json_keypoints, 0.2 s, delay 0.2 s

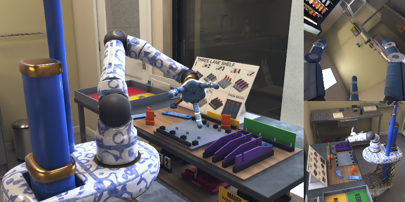R 266 -163 253, -61 -79 -7, 76 -55 -33, 142, tips 0 -82 147, 71 41 147, -71 41 147. Base. Camera -404 -885 553, 55 79 -29, 82 -58 -2
{"arm": {"points": [338.7, -68.1, 261.7, 204.1, -118.4, 280.0, 328.0, -208.2, 226.5], "thumb": [0.0, -81.8, 146.7], "index": [70.7, 40.8, 146.7], "middle": [-70.7, 40.8, 146.7]}, "base": [0.0, 0.0, 0.000]}

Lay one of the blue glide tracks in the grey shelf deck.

{"arm": {"points": [338.2, -67.1, 261.7, 203.7, -117.4, 280.0, 327.7, -207.2, 226.5]}, "base": [15.5, -35.9, 0.001]}
